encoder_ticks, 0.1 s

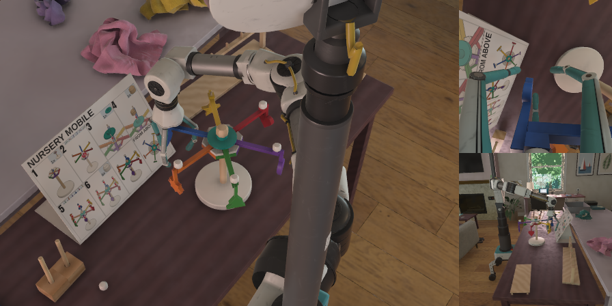R joints 88 60 -109 64 -82 70 14, 575 -478 109, 0 0 -100, -98 20 0, 75, tips 0 -44 199, 38 22 199, -38 22 199. Torso joints 398. Base. Camera -153 409 1574, 32 -52 -79, -86 -51 -1
3048,2736,804,2782,1114,2840,2212,75,0,-44,199,38,22,199,-38,22,199,398,0,0,2048

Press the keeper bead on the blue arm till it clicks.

3025,2733,803,2773,1117,2816,2207,75,0,-44,199,38,22,199,-38,22,199,398,0,0,2048
